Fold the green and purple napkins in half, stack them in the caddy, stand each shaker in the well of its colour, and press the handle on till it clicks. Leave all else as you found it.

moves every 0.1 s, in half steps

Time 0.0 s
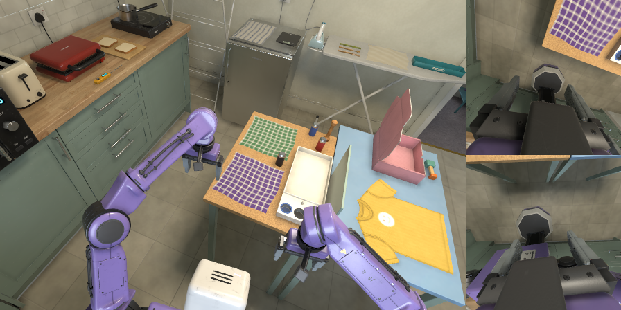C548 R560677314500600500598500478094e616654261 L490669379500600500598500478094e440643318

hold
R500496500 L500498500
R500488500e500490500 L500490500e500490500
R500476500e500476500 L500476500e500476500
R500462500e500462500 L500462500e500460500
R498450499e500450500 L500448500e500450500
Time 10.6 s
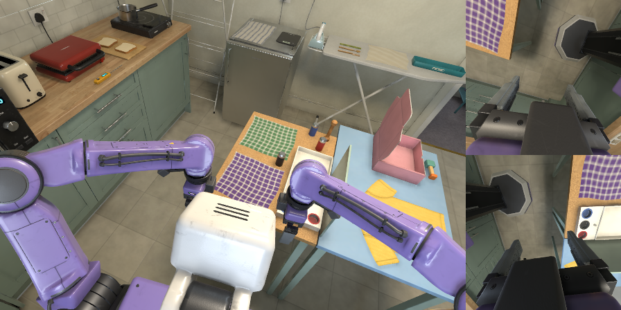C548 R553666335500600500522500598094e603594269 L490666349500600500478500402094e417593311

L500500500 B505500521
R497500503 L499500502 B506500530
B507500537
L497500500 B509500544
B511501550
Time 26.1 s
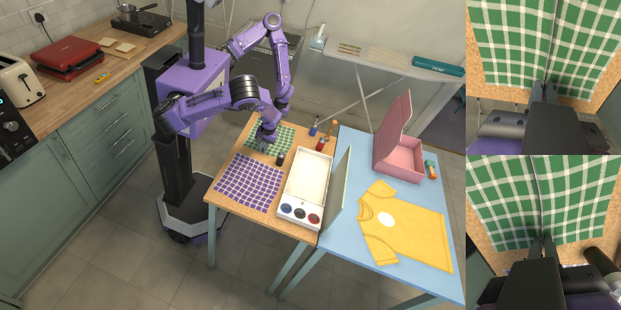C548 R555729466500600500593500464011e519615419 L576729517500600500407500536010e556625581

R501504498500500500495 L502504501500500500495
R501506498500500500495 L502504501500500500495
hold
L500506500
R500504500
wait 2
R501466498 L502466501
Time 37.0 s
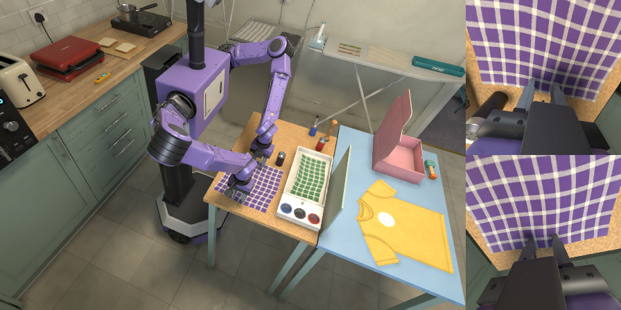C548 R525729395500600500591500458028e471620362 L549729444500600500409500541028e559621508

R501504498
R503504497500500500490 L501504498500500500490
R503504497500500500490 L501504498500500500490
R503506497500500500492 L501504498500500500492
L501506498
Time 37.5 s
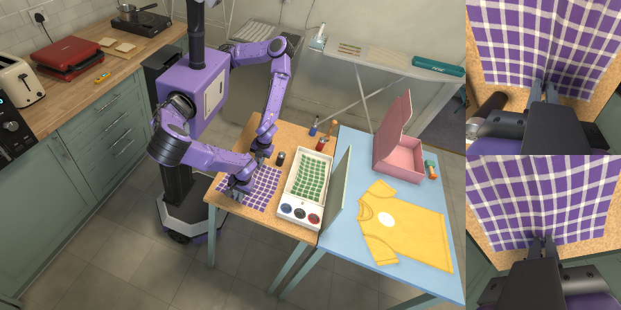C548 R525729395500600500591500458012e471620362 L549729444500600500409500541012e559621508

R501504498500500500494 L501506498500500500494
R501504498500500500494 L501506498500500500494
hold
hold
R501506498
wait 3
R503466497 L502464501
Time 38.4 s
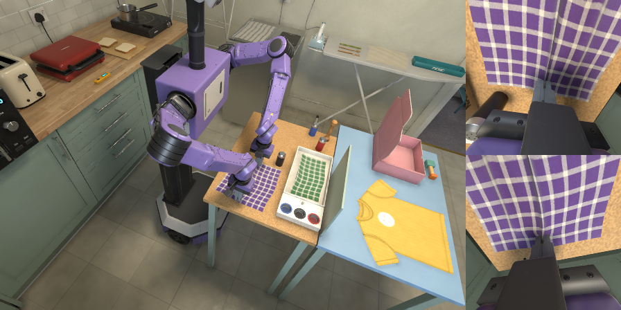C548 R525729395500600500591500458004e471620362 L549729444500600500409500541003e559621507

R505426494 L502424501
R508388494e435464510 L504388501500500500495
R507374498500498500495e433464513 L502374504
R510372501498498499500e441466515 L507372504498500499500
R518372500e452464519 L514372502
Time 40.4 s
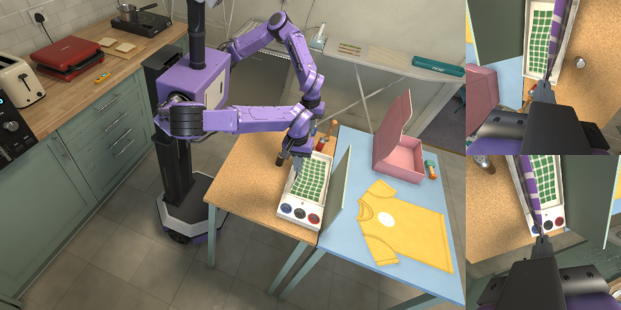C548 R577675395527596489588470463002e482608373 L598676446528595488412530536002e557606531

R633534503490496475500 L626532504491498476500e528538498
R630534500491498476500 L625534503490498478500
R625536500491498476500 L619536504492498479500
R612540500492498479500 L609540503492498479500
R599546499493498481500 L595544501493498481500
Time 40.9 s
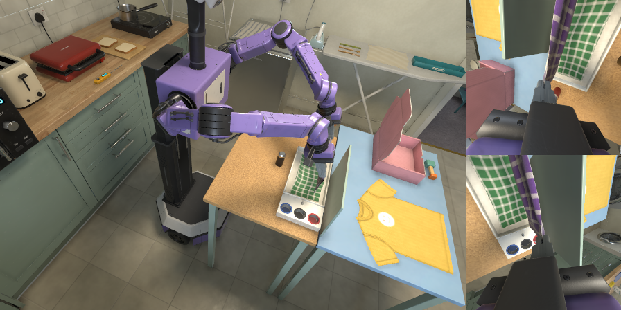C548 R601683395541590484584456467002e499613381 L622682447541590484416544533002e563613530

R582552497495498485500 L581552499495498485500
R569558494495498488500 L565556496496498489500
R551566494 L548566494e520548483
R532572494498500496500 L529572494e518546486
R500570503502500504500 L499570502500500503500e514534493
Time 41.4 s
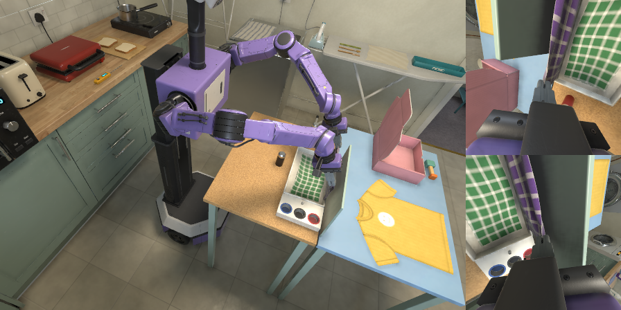C548 R613695395546587482581451468002e509621386 L633695446546587483419549531002e567622526

R470564510505500510500 L471564512504500511500
R449556519507500517500 L449556519505500515500
R439554521507500519500 L439552524507500519500
R439552524508500521500 L436552524507500519500
R439554524508500521500 L439554524508500521500
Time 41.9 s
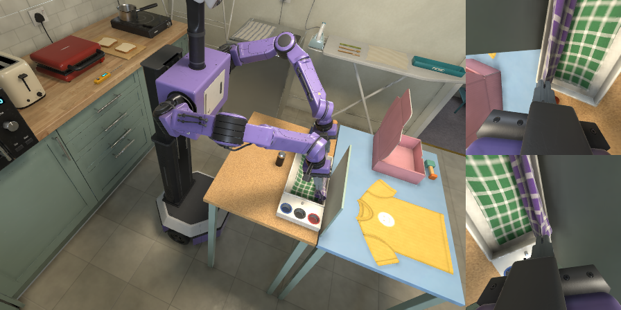C548 R603706398536592486586461466002e509623384 L623706450537592486414539533002e568624527

R439554524508500521500 L439556524508500521500
R438554525507500519500 L439554524508500521500
R436554524507500519500e498512487 L438552525508500521500e508514512
R438552525507500519500e498514487 L438552525508500521500
R439552524508500521500 L438552525508500521500
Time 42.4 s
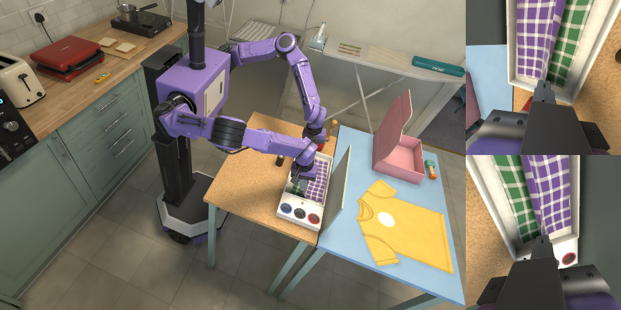C548 R591716403524597491590474465002e508625382 L611716455524597491410525535002e569626529

R442550524508500521500 L441552522507500519500
R457538516 L459536517
L475520510503500508500
hold
hold
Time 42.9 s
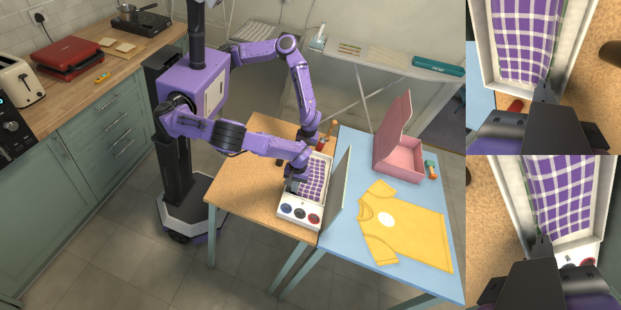C548 R585722405516598494592482464002e508626381 L604722457516598494408517535002e570627529

hold
hold
R500500500500500500512 L500500500500500500512
hold
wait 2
R495498503 L496498502
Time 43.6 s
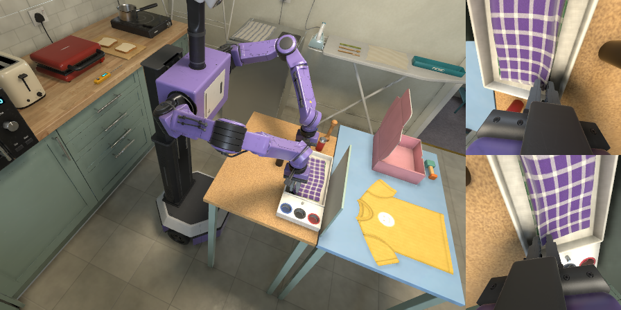C548 R585722405516598494592483464014e508627381 L604722457516599494408517535014e570628529

R486494507 L488496505
R479486508 L479488508
R475476510 L475476510
R476464509 L476462509
R481452507 L481450507
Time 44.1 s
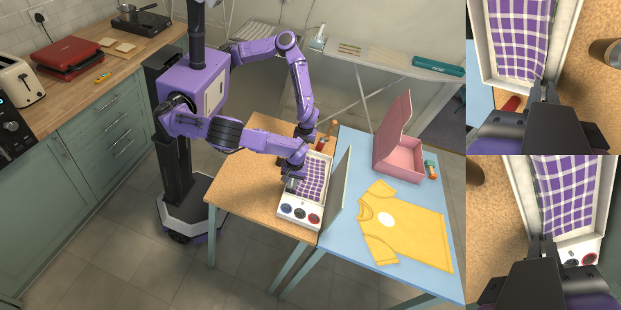C548 R581718407517598494592482464014e506623381 L601718459516598494408517535014e569624531

R486454504 L486452504
R492466503
R496484502 L496484502
hold
hold
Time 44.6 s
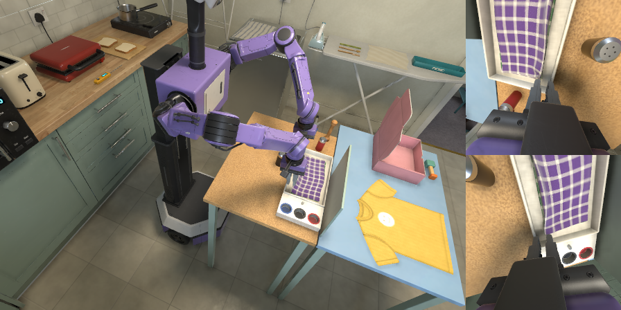C548 R580713407516598494592482464014e503619380 L599713459516598494408517535014e567620533

hold
R485478492502510501517e484492491 L503480527496490502517e498492536
R469460484503522503540e468478485 L507458556492480503540e492478570
R453446475505534504538 L511446587486468504528e484470603
R444448472506542505513 L513444607485460505508e477470618
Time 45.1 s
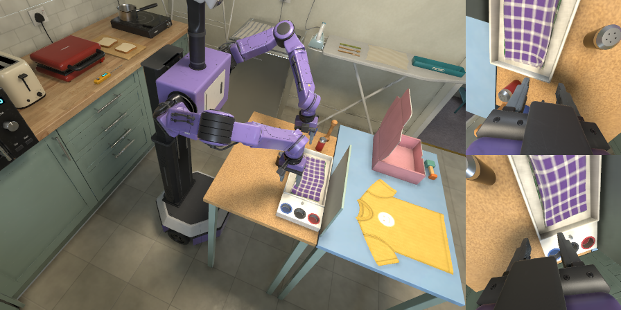C548 R575708405515599494587484453062e499617378 L601707468516598491405517524062e566618541

R439456470506546505500 L513452615482456505500e470476625
R437460466508548507500 L516456621483454507500e463486627
R435464465508550507500 L516460621483454507500e457494628
R435464465508550507500 L516460621483452507500e450504627
R434464466506550508500 L515460622482452505500
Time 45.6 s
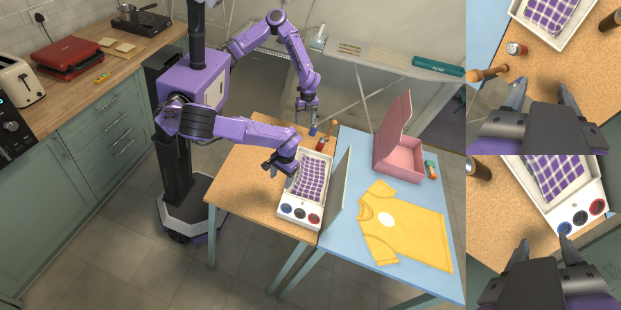C548 R563700398509599495567490427062e488610375 L604699491516597484401515491062e559615567

R434464466506550508500 L517460624482452505500
R434464466506550508500 L518460625483452507500
R435462465506550505500 L518460625483452507500e432546611
R435462465506550505500 L518458622483452507500e435576611
R434462466508550507500 L518460622483452507500e436608609
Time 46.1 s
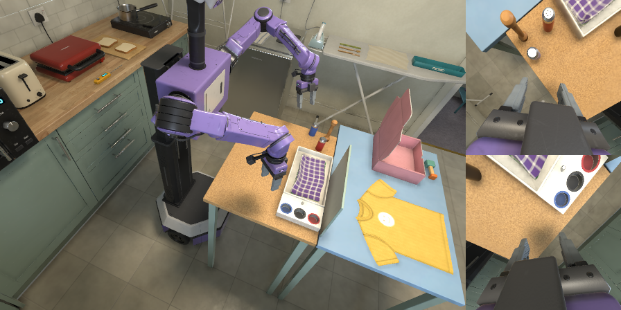C548 R550693391504600497539496408062e474605373 L607690515519596477409508459062e546622590

R434464466508550507500 L518460622483454507500e445644596
R438466467506548508500 L518464619483456507500e451652574
R454476476503534505500 L514474590488466505500
R475486486502520504500
hold
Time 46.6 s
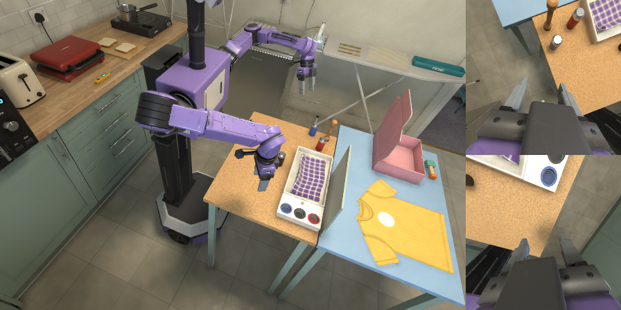C548 R540687387501600500515500401062e463603373 L609685534521594472421500438062e537646604

hold
hold
hold
B501500496
B505500484
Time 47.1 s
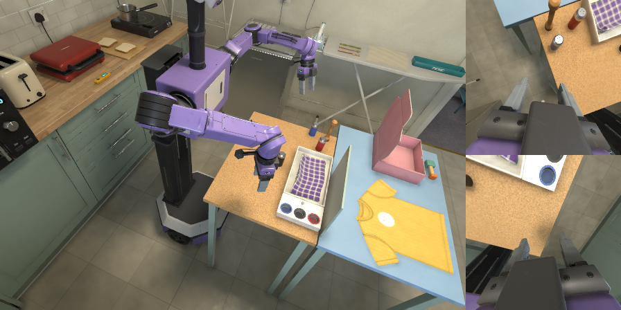C548 R540687386500600500514500401062e463602373 L610685533521594473421500438062e537647604

B510500466
R501502496 L502500494 B516499448
R501504493 B519499435
B521499428
L501500496 B521499429
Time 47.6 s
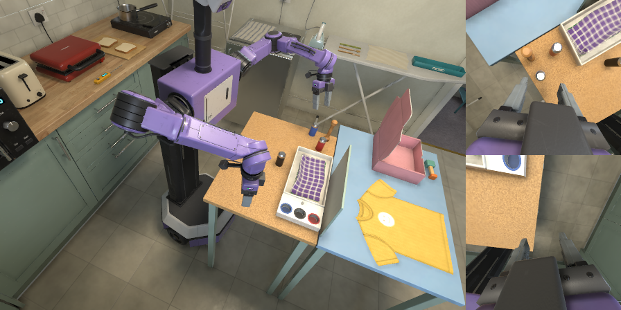C548 R526688369500600500494500400062e449602371 L624685499515594469411500455062e563646586

B520499433
L499500502 B517499444
B512499459
B507500478
L498498506
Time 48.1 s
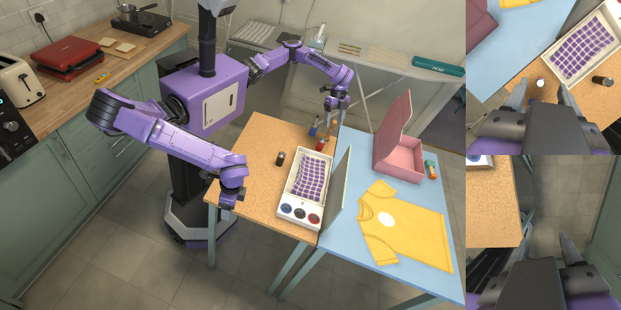C548 R512688357500600501479500402062e435603372 L629685471511594468405500469062e585646564

R500496506 L498498509
hold
hold
hold
hold
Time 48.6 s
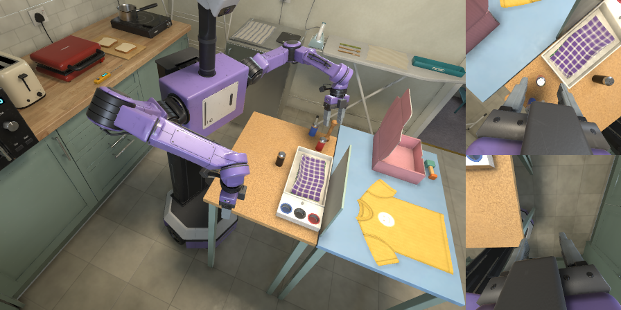C548 R513687358500600500479500402062e436602372 L629685473511594467405500468062e584647564

hold
hold
L499538502
L500576500
L500612500
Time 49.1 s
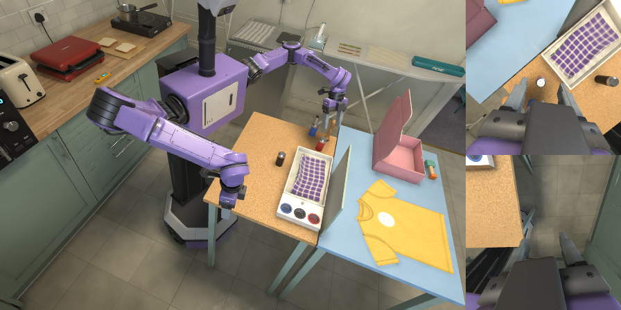C548 R513687358500600500479500402062e436602372 L629691473511594467405500468062e584648564

L500616503
L500586503
L499548502
hold
hold
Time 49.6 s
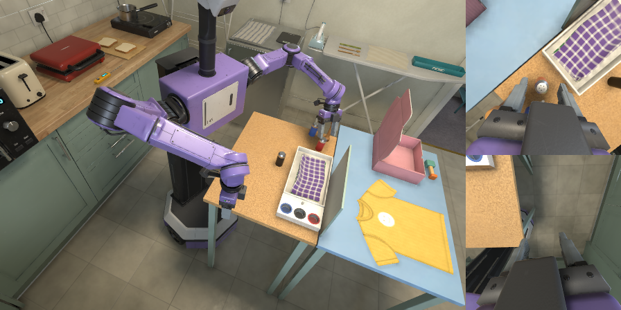C548 R513687358500600500479500402062e436602372 L629704473511594467405500468062e584652565

hold
hold
L500526500
L500552500
L500578500
L500582500
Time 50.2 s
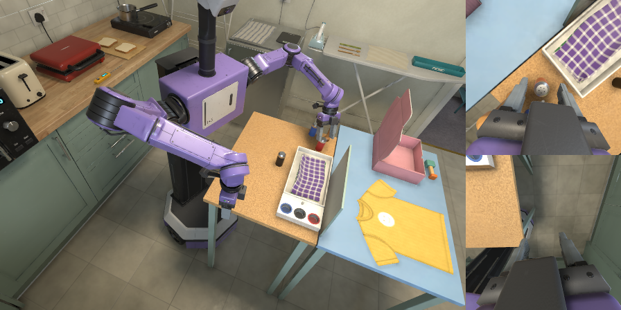C548 R513687358500600500479500402062e436602372 L629711473511594467405500468062e584652565

L500572500
L499556502
L499532502
L499516502
hold
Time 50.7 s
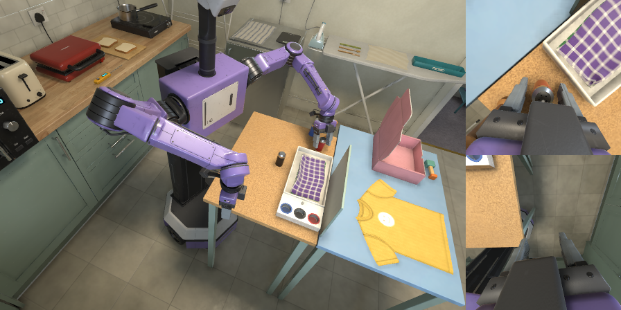C548 R513687358500600500479500402062e436602372 L629721473511594467405500468062e585650563

L500502500500500500460
L500500500500500500460
L500500500500500500460
L500500500500500500465
hold
hold
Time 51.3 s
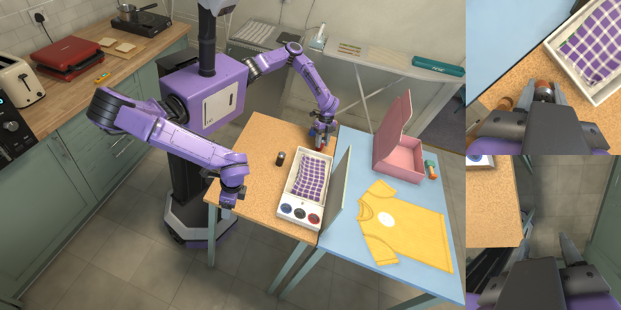C548 R513687358500600500479500402062e436602372 L629721473511594467405500468035e585650563

L484462488500496500500
L467426477500490500500
L446396461500484500500
L432390451500478500500e508474491
L422398440500474500500e517442472
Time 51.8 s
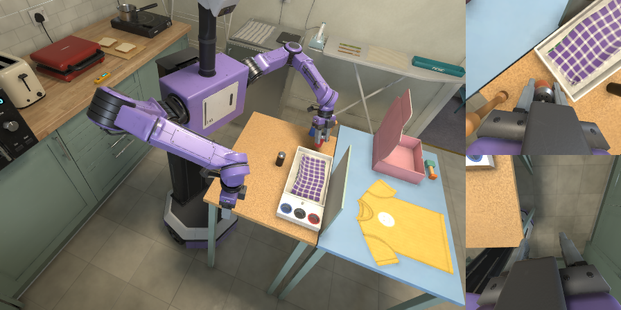C548 R513687358500600500479500402062e436602372 L622709468513594468408500462035e585649564

L422410429500472500500
L425426416500472500500
L433438404500470500500
L440454389499468502500e522366375
L449468376499466502500e514376353
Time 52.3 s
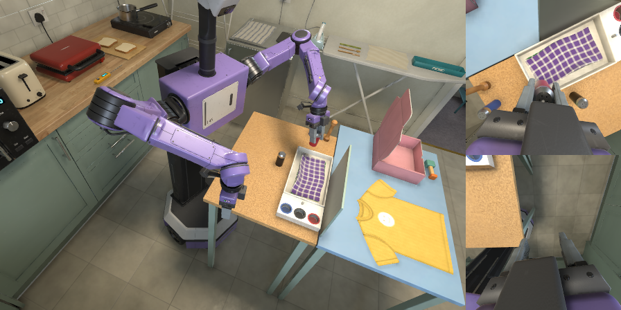C548 R513687358500600500479500402062e436602372 L608694452520594472417501444035e590627549

L454478364499466502500e506394335
L458486360499466502500e494412327
L459488355497466500500e483432325
L461492357497468500500e473450330
L467498356497468500500e468472333
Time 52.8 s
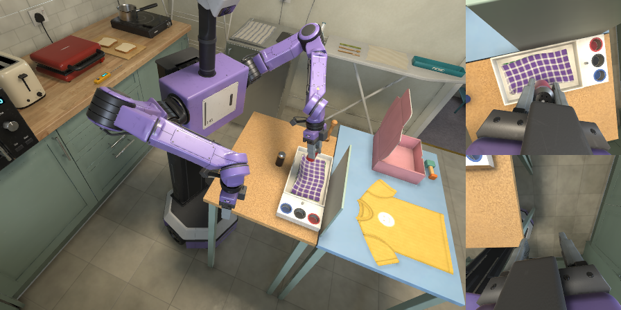C548 R513687358500600500479500402062e436602372 L600691425525594478433501426035e589609516

L475506358497470500500e465492339
L485520359497470500500e464514346
L495532360497472500500e465534352
L507544362497474500500e464554356
L515552364497476500500e463572364
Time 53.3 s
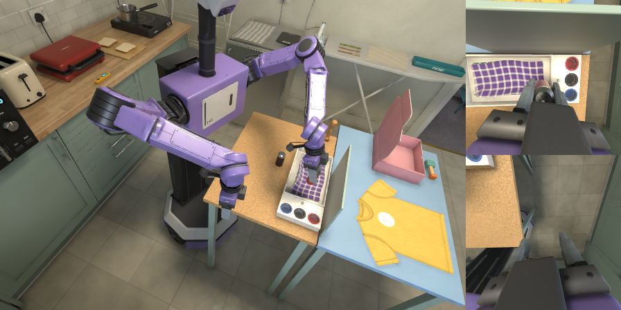C548 R513687358500600500479500402062e436602372 L597695398529594483449500414035e582612485

L520558368498478499500e460592372
L520562377497480497500
L520564392497484497500
L517562411497486497500
L513544442
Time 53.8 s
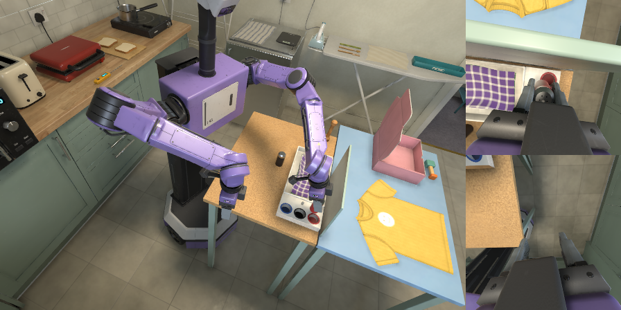C548 R513687358500600500479500402062e436602372 L600707374531594487461500408035e573631462

hold
hold
hold
L502500501
hold
